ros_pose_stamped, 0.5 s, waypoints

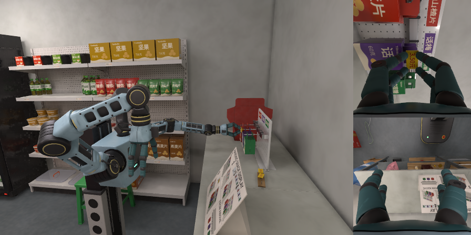R 303 -365 392, 0 0 -100, 0 100 0, 112, tips 19 -66 131, 19 66 131, -19 66 131, -19 -66 131. L 680 573 215, 100 1 4, -4 0 100, 14, tips 19 15 131, 19 -16 131, -19 -16 131, -19 15 131. Base. Camera 541 -953 701, -20 95 -25, 98 20 -4
right_pose: {position: {x: 0.3028, y: -0.3647, z: 0.3920}, orientation: {x: 0.000, y: -1.000, z: 0.000, w: 0.001}}
right_gripper: {position: 0.1117}
right_thumb: {thumb_x: 0.0186, thumb_y: -0.0659, thumb_z: 0.1311}
right_index: {index_x: 0.0186, index_y: 0.0657, index_z: 0.1312}
right_middle: {middle_x: -0.0186, middle_y: 0.0657, middle_z: 0.1312}
right_ring: {ring_x: -0.0186, ring_y: -0.0657, ring_z: 0.1312}
left_pose: {position: {x: 0.6803, y: 0.5731, z: 0.2149}, orientation: {x: 0.489, y: 0.493, z: 0.512, w: 0.506}}
left_gripper: {position: 0.0140}
left_thumb: {thumb_x: 0.0188, thumb_y: 0.0146, thumb_z: 0.1311}
left_index: {index_x: 0.0186, index_y: -0.0156, index_z: 0.1306}
left_middle: {middle_x: -0.0186, middle_y: -0.0160, middle_z: 0.1308}
left_ring: {ring_x: -0.0186, ring_y: 0.0154, ring_z: 0.1311}
base: {forward: 0.0000, left: 0.0000, turn_left: 0.000}

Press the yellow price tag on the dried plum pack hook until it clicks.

right_pose: {position: {x: 0.3026, y: -0.3647, z: 0.3920}, orientation: {x: 0.000, y: -1.000, z: 0.000, w: 0.001}}
left_pose: {position: {x: 0.6861, y: 0.5734, z: 0.2159}, orientation: {x: 0.488, y: 0.493, z: 0.512, w: 0.506}}
left_gripper: {position: 0.0121}
left_thumb: {thumb_x: 0.0188, thumb_y: 0.0140, thumb_z: 0.1311}
left_index: {index_x: 0.0186, index_y: -0.0143, index_z: 0.1308}
left_middle: {middle_x: -0.0186, middle_y: -0.0137, middle_z: 0.1310}
left_ring: {ring_x: -0.0186, ring_y: 0.0137, ring_z: 0.1309}
